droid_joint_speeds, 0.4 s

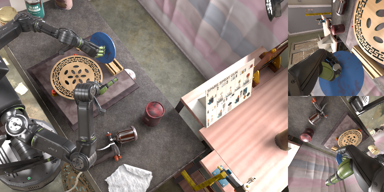R joints 101 64 -48 110 -82 100 53, 455 -291 1285, 95 14 -27, -30 28 -91, 96, tips 15 -12 123, 21 106 124, 4 106 126, -12 107 121, -27 101 104. L joints 79 25 -68 100 46 -64 -31, 600 11 1080, 79 19 -58, -14 98 14, 20, tips 15 -31 124, 21 -66 125, 3 -66 125, -12 -61 122, -28 -63 109. Torso joints 422. Base. Camera 39 -782 2452, 39 27 -88, 79 -59 17

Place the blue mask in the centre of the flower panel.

[0.00, 0.00, 0.00, 0.00, 0.00, 0.00, 0.00, 0.00, 0.000, 0.000, 0.000, 0.000, 0.000, 0.000, 0.000, 0.000, 0.000, 0.000, 0.000, 0.000, 0.000, 0.000, 0.000, -0.01, -0.05, 0.19, 0.05, 0.31, -0.33, 0.46, 0.94, 0.000, 0.002, 0.002, 0.000, 0.000, 0.000, 0.000, 0.000, 0.000, 0.000, 0.000, 0.000, 0.000, 0.000, 0.000, 0.000, 0.000, 0.000, 0.000]
